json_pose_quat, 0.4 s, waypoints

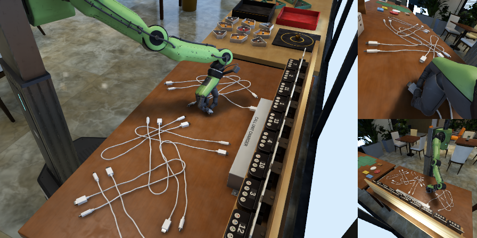R 375 -573 810, -5 -29 -96, -99 16 0, 0, tips 18 36 107, 18 57 108, 7 44 74, -10 41 66. Base. Camera -332 -1143 1536, 52 55 -65, 73 -68 1
{"arm": {"position": [0.375, -0.573, 0.810], "rotation": [0.113, 0.642, -0.753, 0.094], "gripper": 0.000, "thumb": [0.018, 0.036, 0.107], "index": [0.018, 0.057, 0.108], "middle": [0.007, 0.044, 0.074], "ring": [-0.010, 0.041, 0.066]}, "base": [0.000, 0.000, 0.000]}

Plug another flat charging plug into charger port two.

{"arm": {"position": [0.375, -0.573, 0.805], "rotation": [0.113, 0.641, -0.753, 0.098], "gripper": 0.008, "thumb": [0.018, 0.031, 0.107], "index": [0.018, 0.064, 0.108]}}
